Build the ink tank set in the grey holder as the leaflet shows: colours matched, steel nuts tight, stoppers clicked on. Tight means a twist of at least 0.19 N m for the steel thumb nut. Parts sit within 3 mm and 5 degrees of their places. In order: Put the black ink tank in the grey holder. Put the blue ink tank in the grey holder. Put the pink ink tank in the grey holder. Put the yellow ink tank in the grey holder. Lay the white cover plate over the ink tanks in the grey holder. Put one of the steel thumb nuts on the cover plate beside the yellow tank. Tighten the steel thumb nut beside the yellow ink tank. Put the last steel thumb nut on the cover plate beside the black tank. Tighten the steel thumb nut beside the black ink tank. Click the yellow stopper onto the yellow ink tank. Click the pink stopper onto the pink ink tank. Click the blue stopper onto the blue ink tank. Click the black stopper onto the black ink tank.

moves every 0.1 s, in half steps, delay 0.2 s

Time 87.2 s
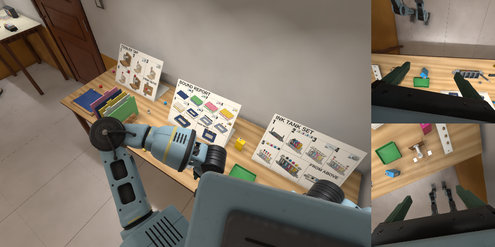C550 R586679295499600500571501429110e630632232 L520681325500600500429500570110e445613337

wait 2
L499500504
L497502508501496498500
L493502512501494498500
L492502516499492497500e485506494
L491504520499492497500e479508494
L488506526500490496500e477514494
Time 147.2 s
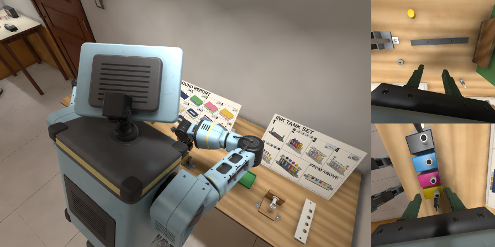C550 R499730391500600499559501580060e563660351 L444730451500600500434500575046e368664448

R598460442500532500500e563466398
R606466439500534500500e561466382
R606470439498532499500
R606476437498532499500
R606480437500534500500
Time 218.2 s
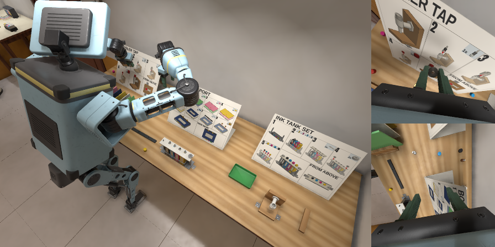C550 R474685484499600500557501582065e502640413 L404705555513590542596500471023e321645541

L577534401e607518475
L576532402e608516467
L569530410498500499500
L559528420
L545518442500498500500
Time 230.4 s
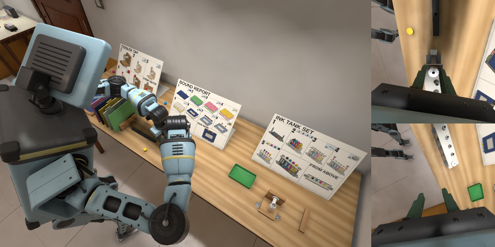C550 R491685361500600500573500568044e489643284 L467731414500600500560500580032e406673462

L502500501499390502500
L500502500499392502500
L500500500499392502500e497514497
L500500500499390502500
L500500500500390500500
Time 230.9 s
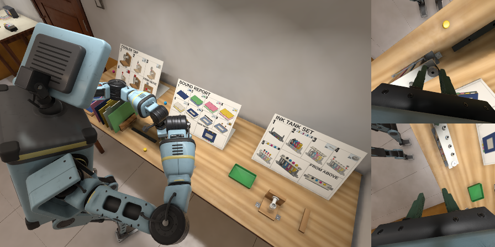C550 R491685361500600500573500568044e489643284 L467731414500600500474500597032e405677461

L500500500500392500500
L500500500499390502500e496516492
L500500500499390502500
L500500500499390502500
L500502500499394502500
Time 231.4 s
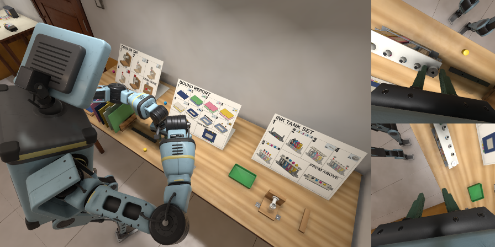C550 R491685361500600500573500568044e489643284 L467731414500600500404500528032e404682459

L499500502499410502500e498516493
L500500500500428500500
L502498501500460500500
L500500500500486500500
hold
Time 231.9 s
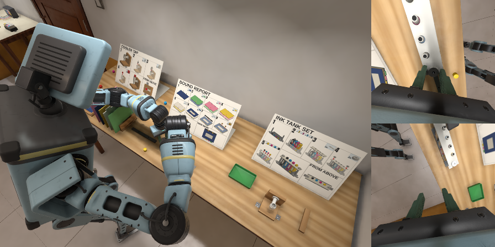C550 R491685361500600500573500568044e489643284 L467731414500600500414500450032e403687457

L500500500500500500487
L500500500
hold
hold
L502500501500502500493
L502500501502502501504
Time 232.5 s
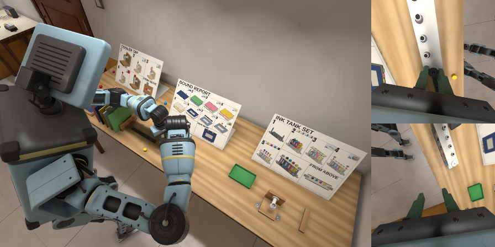C550 R491685361500600500573500568044e489643284 L467731414500600500415500448024e403687456

hold
hold
hold
hold
L502500501501526498500
L502500501501554498500
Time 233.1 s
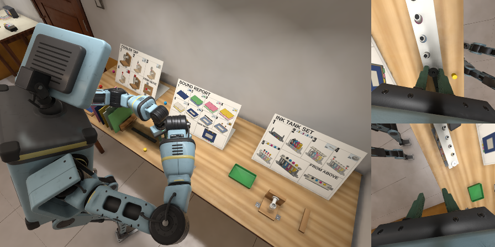C550 R491685360500600500573500568044e489643284 L467731414499600500414499448024e403687456

L500500500501580498500
L500500500501598498504e503476514
L500500500501606498500
L500500500501608498500
L500500500500608500500
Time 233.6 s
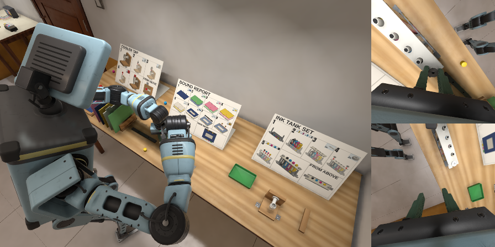C550 R491685361500600500573500568044e489643284 L467731414500600500401500511023e404684458

L500500500500608500500e505476510
L500500500501606498500
L500500500501608498500
L500500500501608498500
L500500500501606498500e502480507
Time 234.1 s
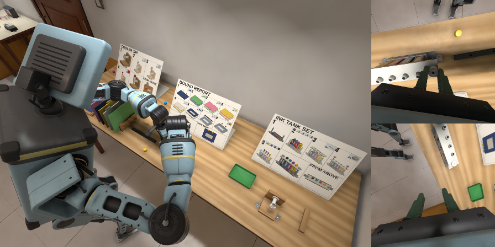C550 R491685361500600500573500568044e489643284 L467731414500600500455500589023e405678460

L498500499501608498500
L498500499501608498500
L498500499500608500500
L498500499500608500500e503482503
L498500499501608498500
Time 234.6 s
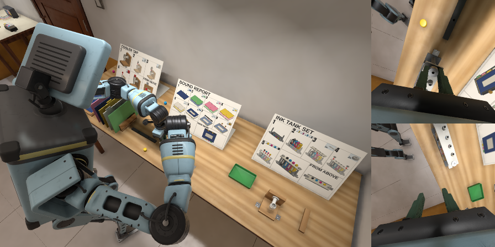C550 R491685361500600500573500568044e489643284 L467731414500600500550500586023e406674462

L498502499501606498500
L498500499501606498500
L498502499501608498500e503484503
L498502499501608498500
L498502499501608498500
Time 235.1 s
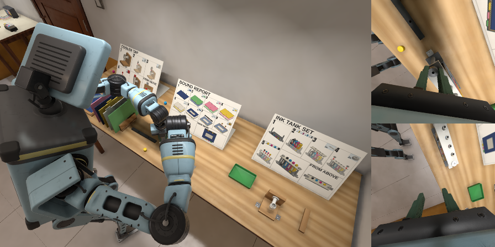C550 R491685361500600500573500568044e489643284 L467731414500600500600500505023e406670462

L498502499501606498500
L498502499501608498500
L498502499501608498500e502488501
L498502499501608498500
L498502499500608500500
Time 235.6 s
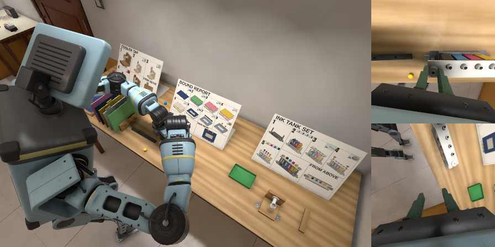C550 R491685361500600500573500568044e489643284 L467731414500600500558500419023e407667462

L498502499500604500500
L498502499498590499500
L498502499498570499515e502490501
L498502499500540500508
hold
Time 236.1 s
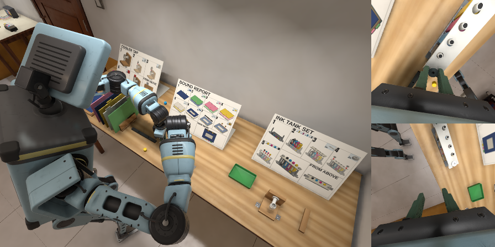C550 R491685361500600500573500568044e489643284 L467731415500600500472500404023e408665462

hold
L502498501500496500500
L500498500500472500500
L500500500500444500500
L500500500500418500500
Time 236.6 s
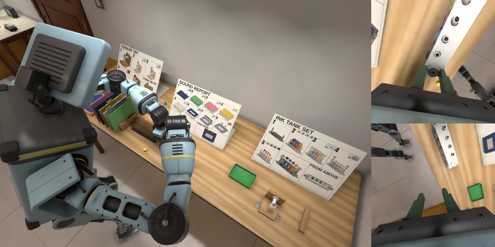C550 R491685361500600500573500568044e489643284 L467731415499600500464500407031e408664462

L500500500500400500500
L500500500499392502500e499506502
L500500500499392502500
L502500501499392502500
L500500500499390502500
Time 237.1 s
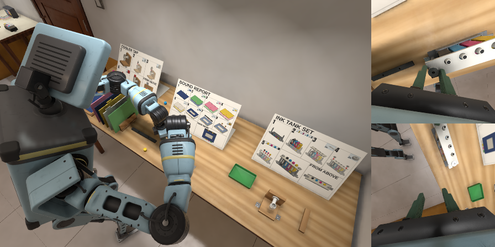C550 R491685361500600500573500568044e489643284 L467731414500600500546500411031e407666463

L500500500499390502500e498508499
L500500500499392502500
L500500500501390503500
L500502500501390503500
L500500500500390500500e498508499
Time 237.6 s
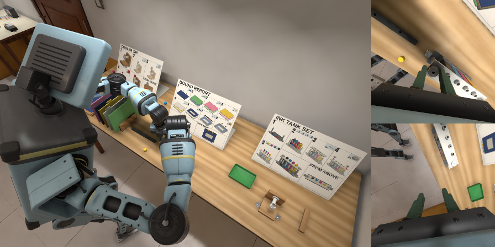C550 R491685361500600500573500568044e489643284 L467731414500600499600500491031e407669463

L500502500500390500500
L500500500499390502500
L500500500499392502500
L500500500499392502500e497512497
L500500500499390502500
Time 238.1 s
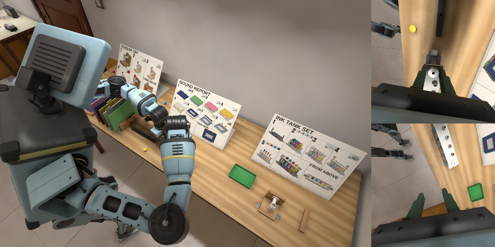C550 R491685361500600500573500568044e489643284 L467731414500600500560500580031e406673462

L499500502499390502500
L500502500499392502500
L500500500500392500500e497514497
L500500500499390502500
L502500501499390502500
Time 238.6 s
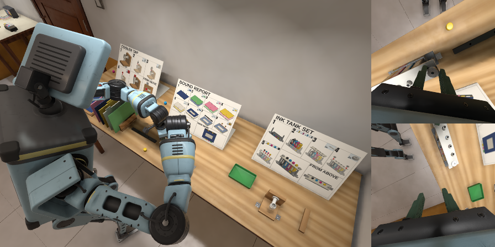C550 R491685361500600500573500568044e489643284 L467731414500600500464500593031e405677461

L500500500499390502500
L500500500500390500500e496516494
L500500500500392500500
L500500500499392502500
L500500500499394502500
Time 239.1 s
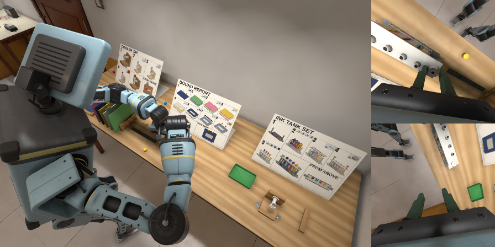C550 R491685361500600500573500568044e489643284 L467731414500600500400500508031e404683459

L500500500500408500500e496516492
L500500500500430500500
L499500502500460500500
hold
hold
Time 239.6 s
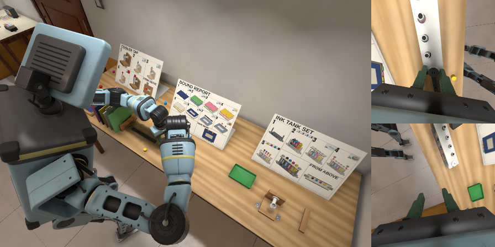C550 R491685361500600500573500568044e489643284 L467731414500600500419500441031e403687457

L500500500500500500488
hold
hold
hold
hold
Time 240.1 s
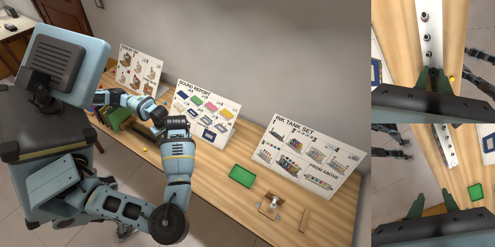C550 R491685361500600500573500568044e489643284 L467731414500600500421500439024e402688456

L502500501500500500493
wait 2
L502500501500528500504
L500500500500558500500
L500500500501582498500
L500500500501600498500e506476513
L500500500501608498500
L500500500501610498500
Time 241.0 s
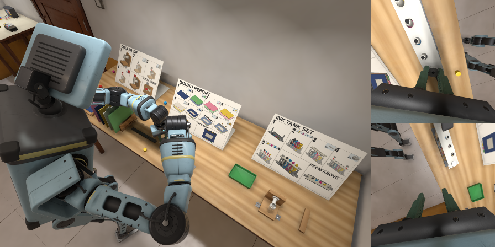C550 R491685361500600500573500568044e489643284 L467731414500600500404500472023e403686457

L500500500501608498500
L498500499501608498500e505476510
L498500499501610498500
L498500499501610498500
L498500499501610498500
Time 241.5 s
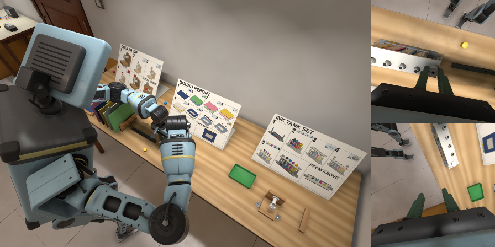C550 R491685361500600500573500568044e489643284 L467731414500600500432500574023e405678460

L498502499501610498500e504480508
L498502499501610498500
L498502499501610498500
L497502501501608498500
L497502501501608498500e503482503
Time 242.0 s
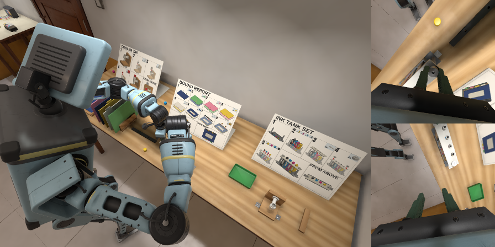C550 R491685361500600500573500568044e489643284 L468731414501600500517500598023e406674462

L497502501503610499500
L497502501503610499500
L497502501503610499500
L497502501501610498500
L497502501501610498500e504484501
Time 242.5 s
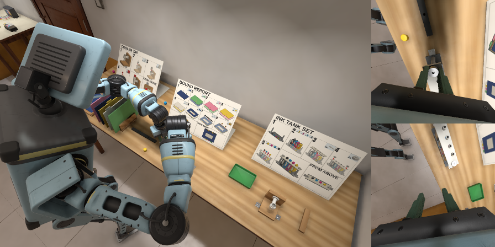C550 R491685360500600500573500568044e489643284 L467731414501600500593500538023e406671462

L497502501501610498500
L497502501501608498500
L498502499501608498500
L498502499501610498500
L498502499501610498500e504486501
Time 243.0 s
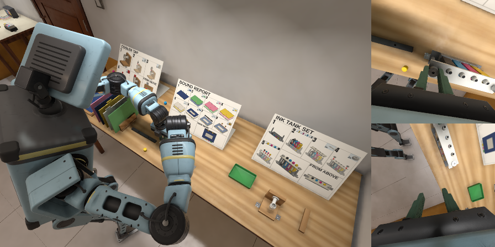C550 R491685360500600500573500568044e489643284 L467731414500600499581500441023e407668463

L498502499501610498500
L498502499501608498500
L498502499501592498500
L498502499501570498514
L498502499500540500508
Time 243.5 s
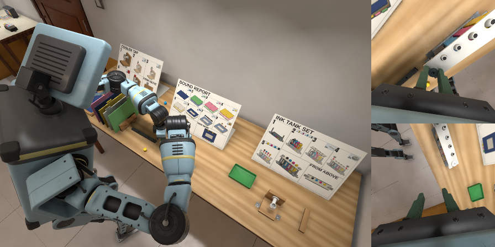C550 R491685361500600500573500568044e489643284 L467731415500600500493500400023e408665463

hold
L503498499500502500500
L503498499500496500500
L500500500500474500500
L500500500500446500500e499498502
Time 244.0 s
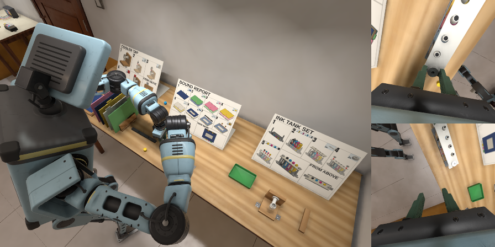C550 R491685361500600500573500568044e489643284 L467732414500600500461500408031e408665462

L500500500500418500500
L500500500499400502500
L500500500499392502500
L500500500499390502500e498506499
L500500500499390502500
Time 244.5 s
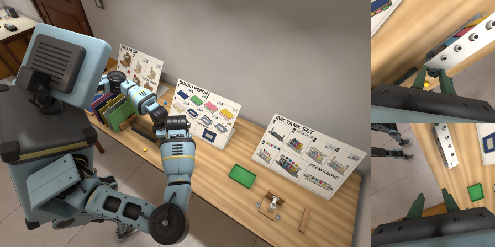C550 R491685361500600500573500568044e489643284 L467732414500600500516500401031e408666463

L500500500499392502500
L500502500499392502500
L500500500501392503500e498506499
L499500502501390503500
L500500500499390502500
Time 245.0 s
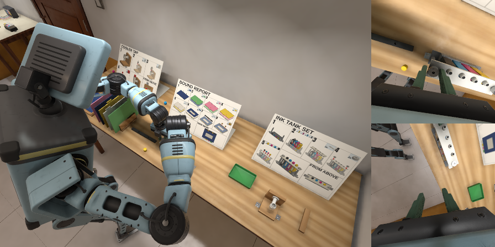C550 R491685361500600500573500568044e489643284 L467732414500600499592500461031e407669463

L500502500499392502500
L500500500499392502500e498508499
L500500500499390502500
L502498501501390503500
L500500500501390503500
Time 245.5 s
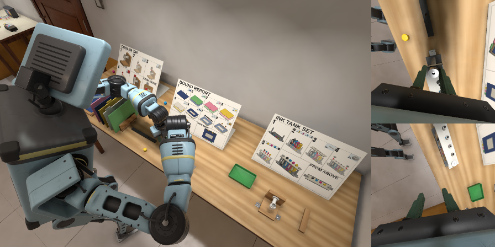C550 R491685361500600500573500568044e489643284 L467732414500600499582500558031e406672462

L500500500500392500500e496514499
L500500500500390500500
L500500500499390502500
L500502500499390502500e498516495
L500500500499392502500
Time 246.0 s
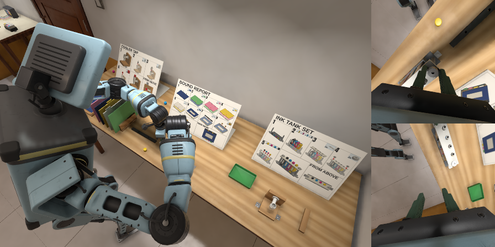C550 R491685361500600500573500568044e489643284 L467731414500600500494500600031e405676461

L500500500500392500500
L500500500500390500500
L500500500499390502500e496518492
L500500500499392502500
L500500500500392500500
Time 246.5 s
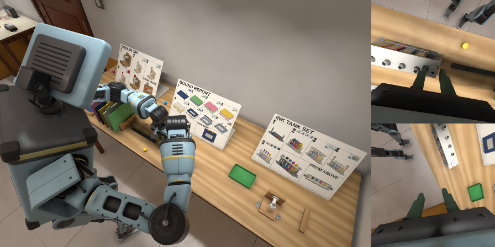C550 R491685361500600500573500568044e489643284 L467732414500600500407500538031e404682459

L500502500499394502500e495520492
L499500502499408502500
L501500503500428500500
L500500500500460500500
L500500500
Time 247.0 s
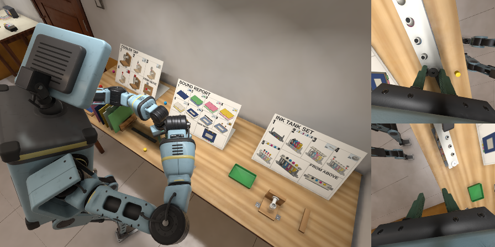C550 R491685361500600500573500568044e489643284 L467731415500600500411500455031e403686457

hold
L500502500500500500489
hold
L500500500
hold
